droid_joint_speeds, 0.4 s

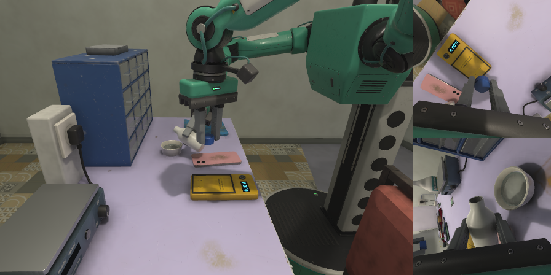R joints 81 8 -105 86 35 -24 -53, 642 209 69, 43 73 -53, 2 -59 -80, 45. L joints -42 136 19 97 124 -59 143, 589 420 169, -1 0 -100, 85 52 0, 27. Torso joints 544. Camera 618 888 375, -5 -91 -41, -100 4 3

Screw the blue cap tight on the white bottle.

[-0.04, -0.01, 0.04, 0.06, -0.30, -0.23, -0.01, 0.68, 0.00, 0.00, 0.00, 0.00, 0.00, 0.00, 0.00, 0.85, 0.000]
